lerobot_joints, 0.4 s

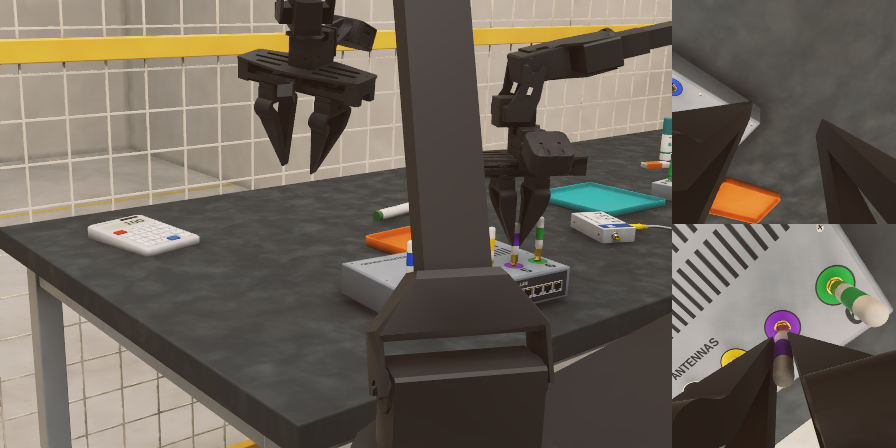R joints 54 40 64 0 78 -89, 372 -47 82, -1 -1 -100, -61 -79 2, 7. L joints 32 22 73 0 74 -45, 487 204 193, 16 -11 -98, 96 24 13, 36. Camera -217 846 376, 69 -68 -26, -70 -71 2
{"right_j1.pos": 53.7, "right_j2.pos": 39.5, "right_j3.pos": 63.5, "right_j4.pos": -0.2, "right_j5.pos": 77.9, "right_j6.pos": -88.7, "right_grip.pos": 11, "left_j1.pos": 31.8, "left_j2.pos": 21.5, "left_j3.pos": 73.1, "left_j4.pos": 0.3, "left_j5.pos": 74.3, "left_j6.pos": -44.5, "left_grip.pos": 54}

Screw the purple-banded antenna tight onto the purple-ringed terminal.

{"right_j1.pos": 53.6, "right_j2.pos": 39.5, "right_j3.pos": 63.5, "right_j4.pos": -0.3, "right_j5.pos": 77.7, "right_j6.pos": -38.1, "right_grip.pos": 0, "left_j1.pos": 31.8, "left_j2.pos": 21.5, "left_j3.pos": 73.1, "left_j4.pos": 0.3, "left_j5.pos": 74.3, "left_j6.pos": -44.5, "left_grip.pos": 54}
